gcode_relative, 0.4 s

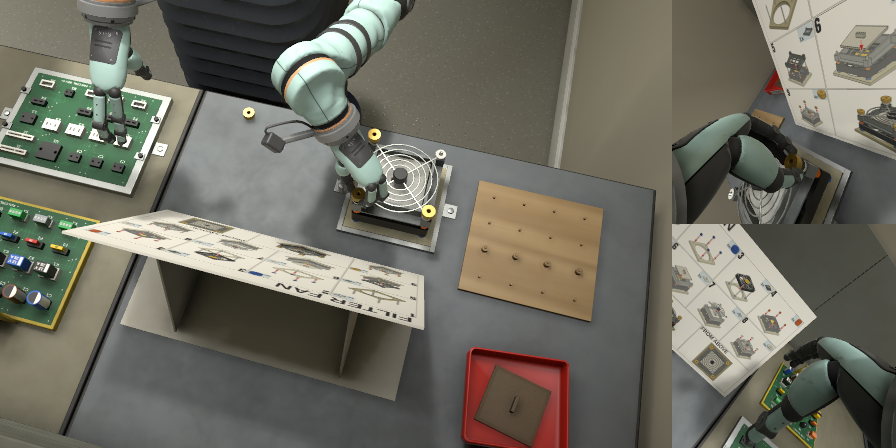R 462 15 245, 0 0 -100, 100 0 0, 81, tips 13 -10 103, 18 89 104, 3 90 105. L 441 315 101, 1 1 -100, -41 -91 -1, 14, tips 13 -23 105, 21 -51 105, 5 -49 105. Base. Camera 841 386 933, -38 -10 -92, -25 97 0

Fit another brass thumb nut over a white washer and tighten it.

T2 G91 G1 X-0.2 Y-0.8 Z-1.3 A0.0 B0.0 C0.0 S0.3
